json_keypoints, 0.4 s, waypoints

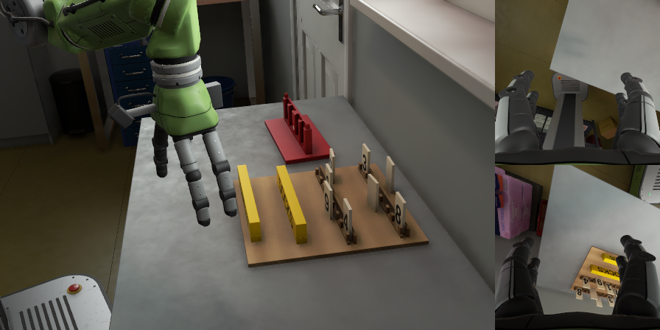R 276 -782 1024, 0 0 -100, 0 100 0, 126, tips 18 -74 147, 18 74 147, -18 74 147, -18 -74 147. L 484 -75 1023, 0 0 -100, 0 -100 0, 126, tips 18 74 147, 18 -74 147, -18 -74 147, -18 74 147. Base. Camera 63 -1395 1389, 38 80 -47, 88 -47 -8
{"right": {"points": [276.1, -781.7, 1143.5, 275.9, -854.7, 1023.5, 275.9, -708.6, 1023.6], "thumb": [18.4, -73.8, 146.7], "index": [18.4, 73.6, 146.7], "middle": [-18.4, 73.6, 146.7], "ring": [-18.4, -73.6, 146.7]}, "left": {"points": [484.2, -75.2, 1143.4, 484.0, -148.3, 1023.4, 483.8, -2.2, 1023.5], "thumb": [18.4, 74.0, 146.6], "index": [18.4, -74.1, 146.5], "middle": [-18.4, -74.1, 146.5], "ring": [-18.4, 74.1, 146.5]}, "base": [0.0, 0.0, 0.000]}

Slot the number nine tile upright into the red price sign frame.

{"right": {"points": [275.5, -784.2, 1141.7, 275.4, -857.1, 1021.6, 275.4, -711.0, 1021.8]}, "left": {"points": [483.3, -77.8, 1143.5, 483.2, -150.7, 1023.5, 483.1, -4.6, 1023.6]}, "base": [-7.4, -54.1, 0.095]}
